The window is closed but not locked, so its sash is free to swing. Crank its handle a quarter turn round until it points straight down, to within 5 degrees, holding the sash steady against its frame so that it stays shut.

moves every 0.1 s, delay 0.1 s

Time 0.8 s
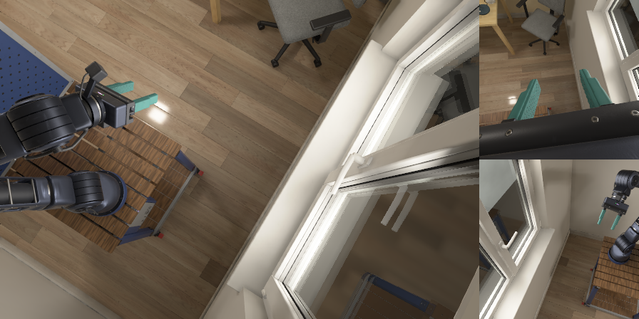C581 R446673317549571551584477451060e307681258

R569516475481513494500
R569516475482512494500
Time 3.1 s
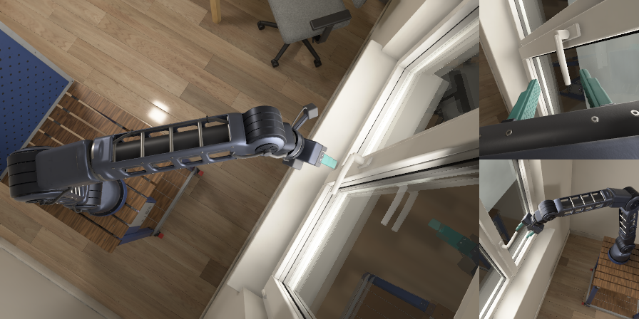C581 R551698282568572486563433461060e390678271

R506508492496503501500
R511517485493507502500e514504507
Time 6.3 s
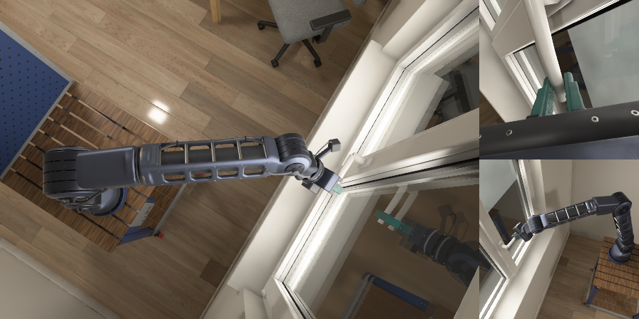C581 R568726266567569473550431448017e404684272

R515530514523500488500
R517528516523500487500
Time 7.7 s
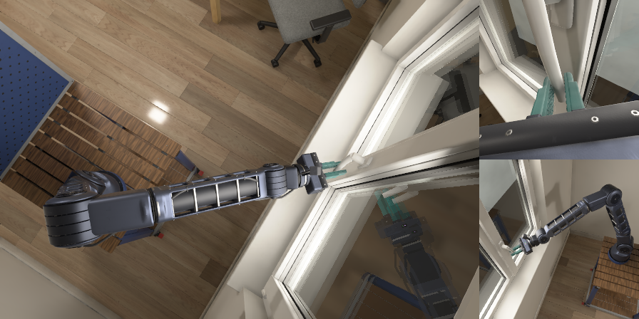C581 R579742283595527518524479405017e408688245

R522498524517499490500e535530463
R518498518511499493500e528523476
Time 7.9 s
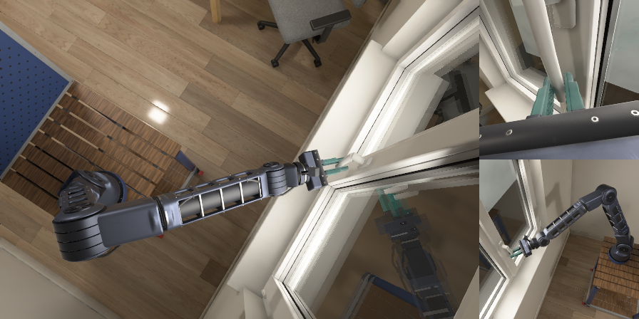C581 R581742287597514521523492403017e412691238

Re519515489
R512499510
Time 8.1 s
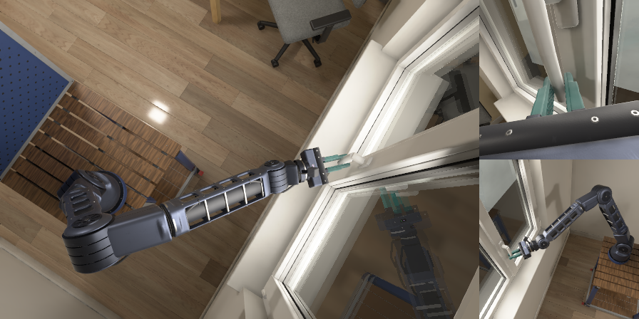C581 R582742289597509522522498403017e416695232

hold
hold
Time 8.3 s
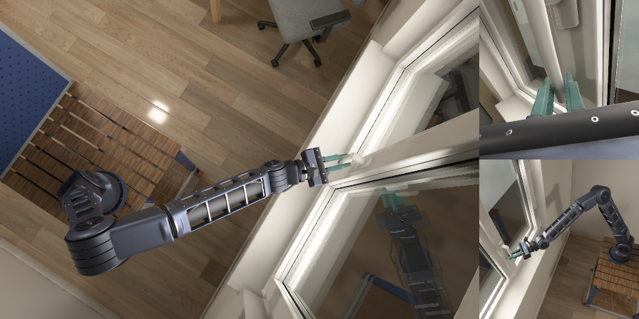C581 R583742289597507522522499403017e417696231

R507500505e507507492
R502500501501499500518e504508484
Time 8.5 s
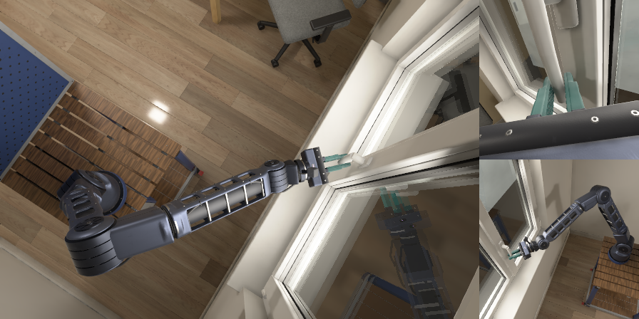C581 R583742289597507522522499402017e417696231

R501500500e503508484
Re503506489
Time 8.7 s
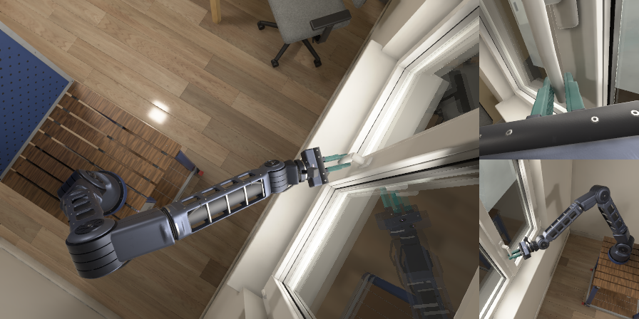C581 R583742289597507522522499403017e417696230

hold
hold
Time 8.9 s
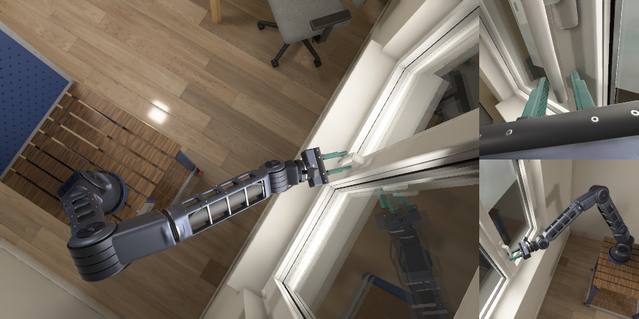C581 R583742289597507522523500403035e417697228

hold
R498499499
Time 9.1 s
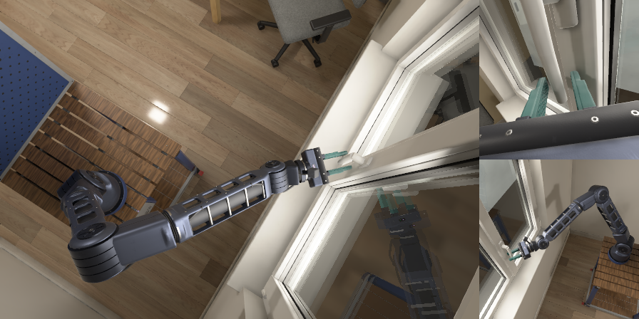C581 R583742289597507523523500403035e417698227

R488499497500500501500
R476499494499500503500
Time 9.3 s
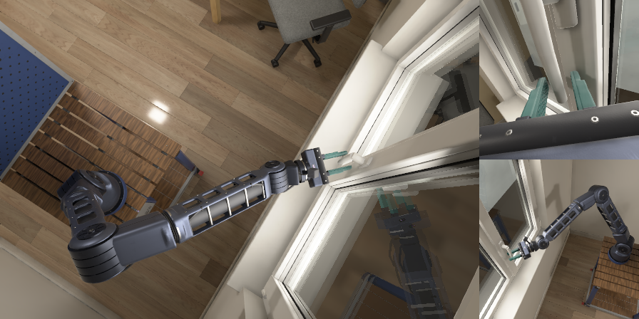C581 R583742289597507523523500403035e417698227

R461499491498500508500
R451500488496500515500
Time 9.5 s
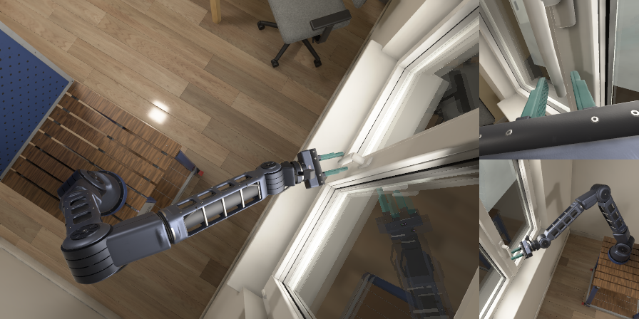C581 R578741288597508523523500403035e414696227

R445501487495500520500
R444502487495500523500
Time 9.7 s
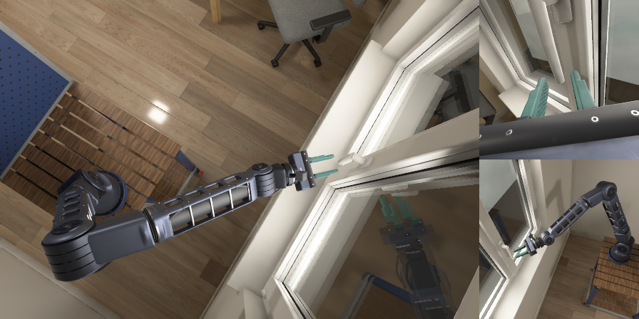C581 R570741286596517523523500403035e406691229

R451504488495500524500
R460503491495500522500
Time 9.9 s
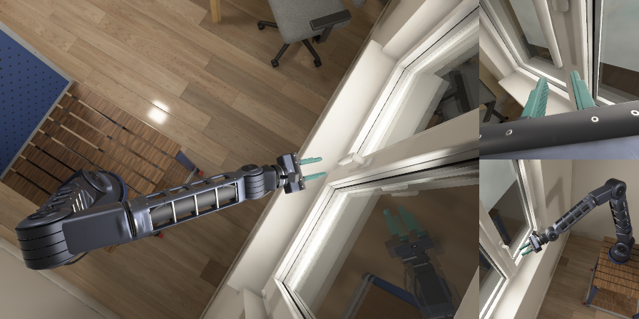C581 R561742283593530522523500403035e395684236

R475502494496500516500
hold
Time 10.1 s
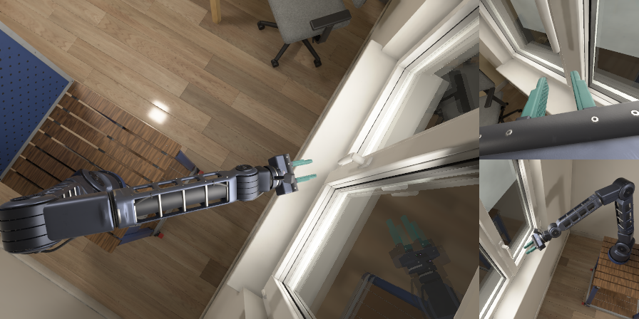C581 R554743282588542521523500403035e387680245

R496500498
hold
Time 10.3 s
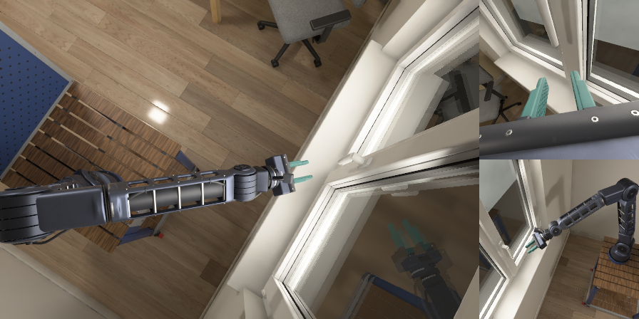C581 R553743282587546521523500403035e384678249

hold
hold
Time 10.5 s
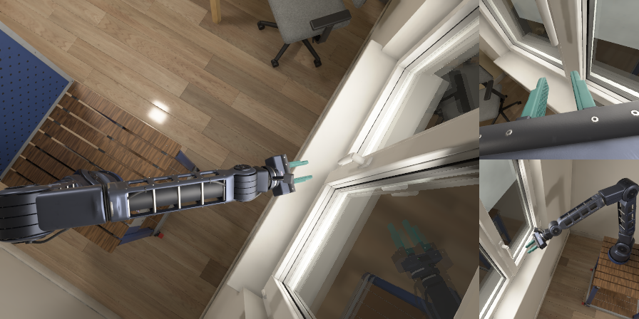C581 R552743281586546521523500403035e384678250

hold
hold
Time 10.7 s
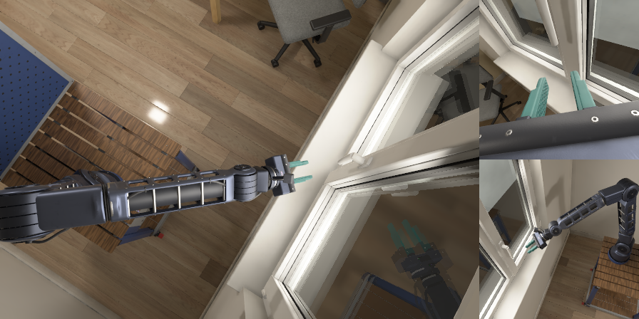C581 R552743281586546520523500403035e384678250

hold
hold
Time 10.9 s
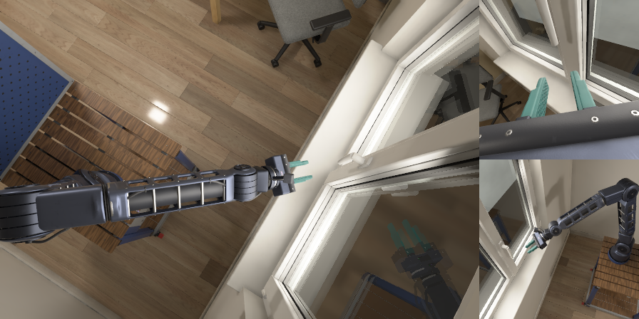C581 R552743281586546520523500403035e384678250

hold
hold
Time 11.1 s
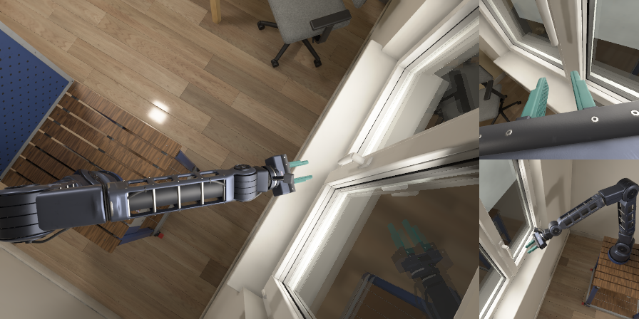C581 R552743281586546520523500403035e384678250

done
